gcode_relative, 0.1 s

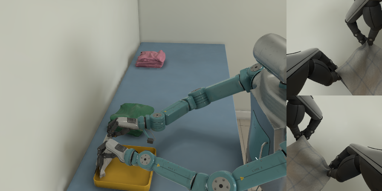R 767 -101 149, 77 -2 -64, 63 9 77, 0, tips 15 36 124, 21 49 125, 5 46 124. L 791 28 148, 73 -25 -64, -56 31 -77, 0, tips 16 -38 124, 22 -51 126, 5 -38 120. Base. Camera 575 928 966, 3 -86 -52, -100 -1 -4

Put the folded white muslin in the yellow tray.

T1 G91 G1 X-7.4 Y1.6 Z-3.8 A0.2 B1.8 C0.0 S0.0
T2 G91 G1 X-7.3 Y1.3 Z-3.5 A0.3 B1.6 C0.1 S0.0
